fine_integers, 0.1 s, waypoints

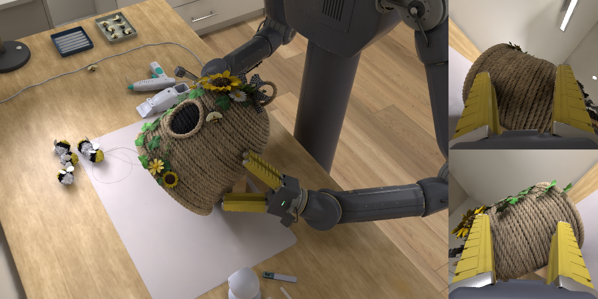R 423 -129 184, 84 47 26, 37 -15 -92, 110. L 498 115 182, 61 -72 33, -39 9 92, 110. Camera 999 629 1089, -45 -49 -75, -74 68 0
42305,-12916,18397,-13048,5123,-11683,11001,49775,11470,18216,12433,2908,8134,11009

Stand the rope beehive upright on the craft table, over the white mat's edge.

42614,-11813,18397,-13028,5038,-11652,11014,49452,10568,18216,12359,2866,8143,11015
